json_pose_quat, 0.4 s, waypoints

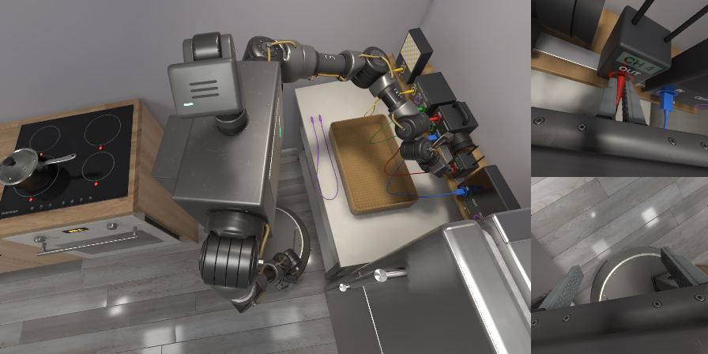R 121 -251 621, -27 -40 -88, -96 11 24, 110. L 721 178 1019, 77 3 -64, 25 -93 26, 10. Base. Camera 197 -326 1968, -13 41 -90, 99 11 -9
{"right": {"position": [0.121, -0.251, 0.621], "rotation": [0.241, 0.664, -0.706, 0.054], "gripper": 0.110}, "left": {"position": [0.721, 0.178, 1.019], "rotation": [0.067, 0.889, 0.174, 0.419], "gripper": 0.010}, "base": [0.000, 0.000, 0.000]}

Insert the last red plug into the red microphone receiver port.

{"right": {"position": [0.120, -0.251, 0.621]}, "left": {"position": [0.719, 0.178, 1.019], "rotation": [0.069, 0.890, 0.175, 0.416], "gripper": 0.023}, "base": [0.000, 0.000, 0.001]}
